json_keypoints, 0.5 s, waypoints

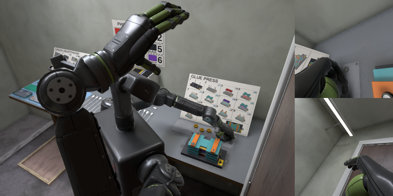R 56 -200 770, 91 15 -39, 39 4 92, 96, tips 15 -12 123, 21 106 124, 4 106 125, -13 107 122, -28 104 102. L 618 29 -2, 1 -1 -100, -87 49 -1, 4, tips 18 -32 107, 18 -59 108, 7 -43 69, -10 -41 61, -21 -40 56. Base. Camera -173 -555 920, 38 74 -55, 87 -49 -4
{"right": {"points": [-53.1, -218.8, 817.5, 32.9, -202.4, 717.0, 78.5, -198.1, 823.6], "thumb": [15.0, -12.0, 123.1], "index": [21.1, 105.7, 124.2], "middle": [4.0, 106.3, 125.3], "ring": [-12.5, 106.7, 121.6], "little": [-28.1, 104.4, 102.2]}, "left": {"points": [616.9, 30.0, 118.0, 607.3, 35.3, -2.1, 628.4, 23.5, -1.9], "thumb": [17.8, -32.1, 106.7], "index": [18.5, -59.2, 107.9], "middle": [6.6, -43.3, 69.0], "ring": [-9.9, -40.9, 61.4], "little": [-21.4, -40.2, 55.6]}, "base": [0.0, 0.0, 0.000]}

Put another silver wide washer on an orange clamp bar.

{"right": {"points": [-52.3, -218.5, 817.5, 33.7, -202.2, 717.0, 79.2, -197.9, 823.6], "thumb": [14.9, -12.0, 123.1]}, "left": {"points": [612.8, 26.7, 217.5, 604.6, 32.1, 97.5, 622.0, 22.3, 97.5], "thumb": [17.5, -34.7, 105.1], "index": [19.1, -54.9, 106.2], "middle": [6.5, -43.3, 68.8], "ring": [-10.0, -41.1, 61.8], "little": [-21.1, -40.3, 55.6]}}
